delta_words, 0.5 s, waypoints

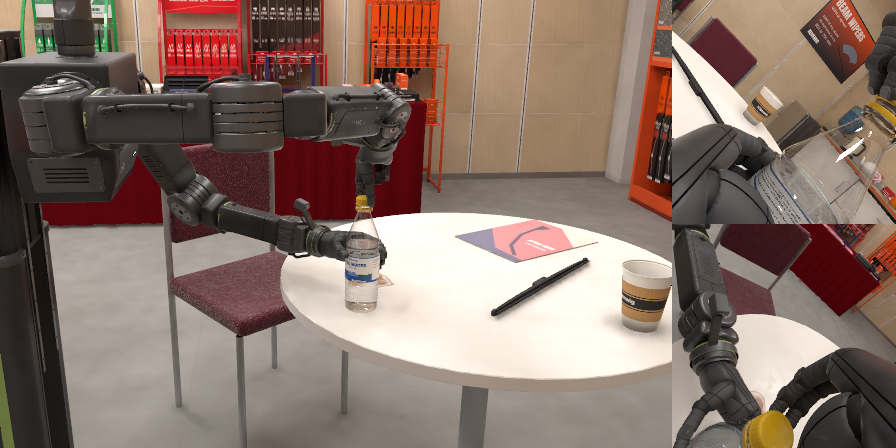R 58 336 1201, 0 100 0, -8 0 100, 22, tips 5 21 104, 19 56 105, 5 55 104, -9 35 52, -18 34 47. L 56 441 1196, 26 0 -97, -97 0 -26, 56, tips 13 -5 104, 18 -73 105, 4 -74 105, -10 -74 102, -23 -74 92. Camera 552, 0 31 95, 100 -1 0

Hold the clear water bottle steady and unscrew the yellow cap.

R right 0 close 1t497498501i507494500m507506501r500500500l501500499 L right 0 tipaway 0 close 15t502468494i500517499m500508499r500504500l500503501
